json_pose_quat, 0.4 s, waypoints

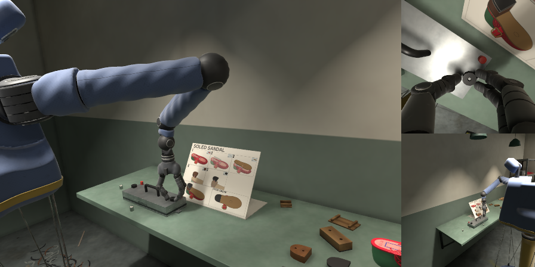R 602 -264 74, 0 0 -100, 40 -92 0, 28, tips 0 -26 177, 15 25 178, -15 24 178. Base. Camera -291 -1168 620, 77 61 -20, 60 -79 -8
{"arm": {"position": [0.602, -0.264, 0.074], "rotation": [0.001, 0.979, 0.202, -0.002], "gripper": 0.028, "thumb": [0.000, -0.026, 0.177], "index": [0.015, 0.025, 0.178], "middle": [-0.015, 0.024, 0.178]}, "base": [0.000, 0.000, 0.000]}

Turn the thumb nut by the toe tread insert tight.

{"arm": {"position": [0.602, -0.265, 0.073], "gripper": 0.023, "thumb": [0.000, -0.021, 0.177], "index": [0.015, 0.021, 0.178], "middle": [-0.015, 0.020, 0.178]}, "base": [0.000, 0.000, 0.001]}
